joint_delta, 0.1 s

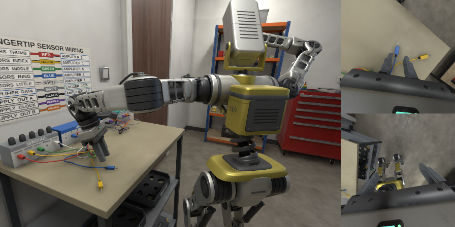R joints 151 47 -108 114 -41 101 -115, 290 -180 352, 0 0 -100, 0 -100 0, 110. L joints 85 146 -99 105 102 -92 -143, 3 542 59, -6 -31 -95, -98 18 0, 30. Torso joints 370. Base. Camera -596 425 388, 94 -20 -27, -20 -98 4

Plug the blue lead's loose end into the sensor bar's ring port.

L506502485505495513511497 B500500500
